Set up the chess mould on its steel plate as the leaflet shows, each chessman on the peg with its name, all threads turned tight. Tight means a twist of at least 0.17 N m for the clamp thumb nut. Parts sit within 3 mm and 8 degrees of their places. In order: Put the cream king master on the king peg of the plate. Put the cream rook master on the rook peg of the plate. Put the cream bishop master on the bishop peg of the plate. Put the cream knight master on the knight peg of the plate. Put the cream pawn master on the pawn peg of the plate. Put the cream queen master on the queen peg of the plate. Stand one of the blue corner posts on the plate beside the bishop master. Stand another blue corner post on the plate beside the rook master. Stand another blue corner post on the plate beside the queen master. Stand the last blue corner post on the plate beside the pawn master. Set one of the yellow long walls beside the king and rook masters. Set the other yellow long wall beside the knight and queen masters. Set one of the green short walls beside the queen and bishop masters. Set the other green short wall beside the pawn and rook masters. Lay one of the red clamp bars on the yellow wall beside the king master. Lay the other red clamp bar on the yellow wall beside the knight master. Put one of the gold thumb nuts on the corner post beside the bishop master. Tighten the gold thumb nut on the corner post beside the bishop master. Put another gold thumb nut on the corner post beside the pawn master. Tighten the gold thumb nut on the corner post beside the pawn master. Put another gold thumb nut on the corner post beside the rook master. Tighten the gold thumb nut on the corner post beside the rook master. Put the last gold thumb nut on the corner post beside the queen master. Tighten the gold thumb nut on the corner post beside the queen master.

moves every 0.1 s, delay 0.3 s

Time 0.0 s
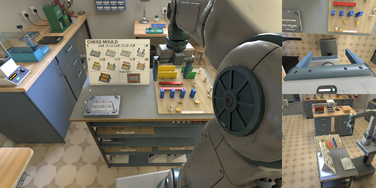C545 R529586357500600499599500514110e531520269

hold
B500500498
B499500491
B499500481
B498500471
R501500500 B498500462
R501500500 B497500454
B497500447
B496500441
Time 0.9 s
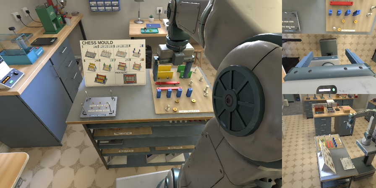C545 R529586357500600499599500514110e531520269

B496500435
B496500429
R501500500 B496500424
B495500420
B495500418
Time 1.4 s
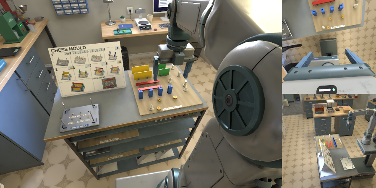C545 R530586357500600499599500514110e531520269

B495500416
B495500416
B494500416
B495500418
B495500421
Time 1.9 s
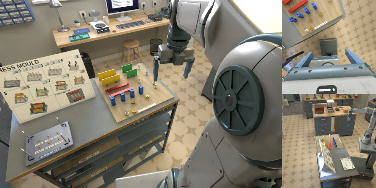C545 R530586357500600499599500514110e531520269

B495500425
B495500430
B496500435
B497500442
B497500449
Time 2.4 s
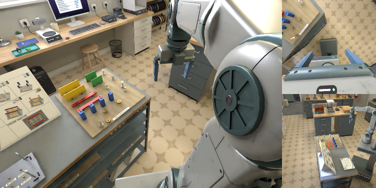C545 R530586357500600499599500514110e531520269

B497500458
B497500466
R499500500 B498500475
B499500484
R499500500
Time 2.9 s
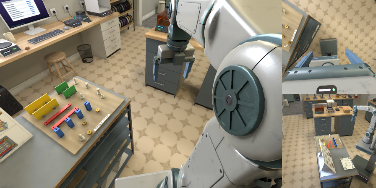C545 R530586357500600499599500514110e531520269

B502500504
B505500514
B508500526
R499500501 B512501538
B515501547
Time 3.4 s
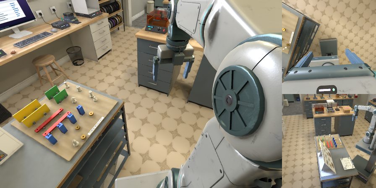C545 R529586357500600499599500514110e531520270

R499500500 B518501555
B521501561
R499500500 B523502569
B525502575
B527502579
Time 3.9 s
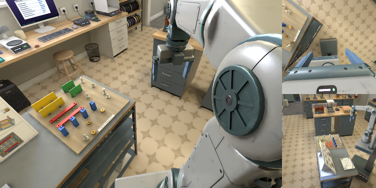C545 R529586357500600499599500514110e531520269

B528502580
B527502582
B527503582
B527503580
B526502575
